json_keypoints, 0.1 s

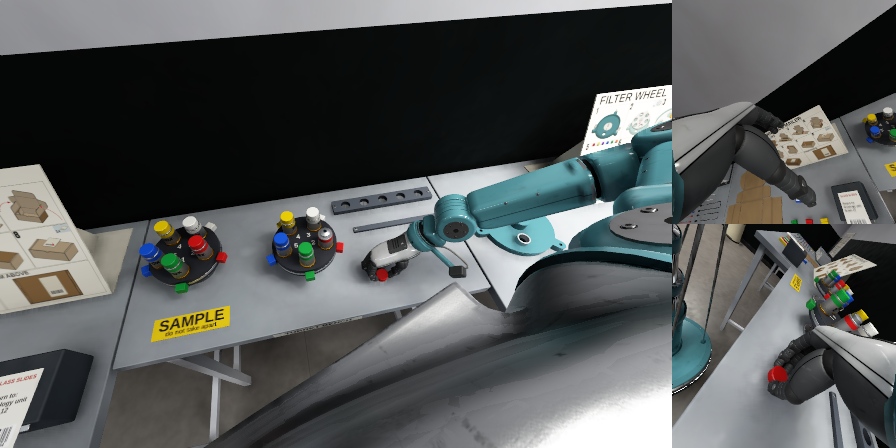R 280 -275 16, 0 0 -100, 49 87 0, 20, tips 16 29 124, 24 64 125, 6 64 125. L 446 351 528, 0 0 -100, -100 0 0, 96, tips 15 12 123, 21 -106 124, 4 -106 125. Base. Head -31 54. Camera 104 -38 591, 51 -31 -81, -52 -85 0
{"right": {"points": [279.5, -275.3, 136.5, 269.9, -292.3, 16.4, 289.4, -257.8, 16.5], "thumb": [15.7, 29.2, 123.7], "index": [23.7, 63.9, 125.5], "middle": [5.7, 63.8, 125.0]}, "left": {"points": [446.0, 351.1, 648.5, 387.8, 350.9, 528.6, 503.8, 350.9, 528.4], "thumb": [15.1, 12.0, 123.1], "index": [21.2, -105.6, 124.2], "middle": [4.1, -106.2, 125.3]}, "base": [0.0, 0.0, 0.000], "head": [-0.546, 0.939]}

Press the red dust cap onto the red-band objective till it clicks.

{"right": {"points": [280.5, -274.8, 151.5, 274.6, -285.3, 31.4, 286.7, -263.7, 31.5], "thumb": [17.0, 48.2, 117.4], "index": [22.0, 53.4, 122.5], "middle": [5.5, 53.4, 121.1]}, "base": [-0.2, -0.1, 0.000], "head": [-0.543, 0.938]}
